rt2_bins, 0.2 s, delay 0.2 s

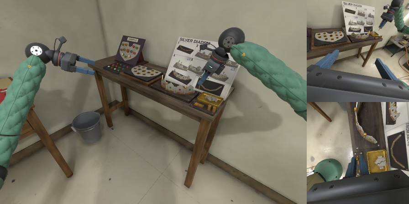R 772 -185 141, 18 31 -93, 85 -52 -1, 11. L 791 348 193, 34 -85 -39, -93 -35 -4, 110. Camera 150 7 449, 82 5 -58, 6 -100 0

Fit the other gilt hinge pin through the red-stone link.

0 151 155 128 129 127 138 237 128 128 128 128 128 128 0
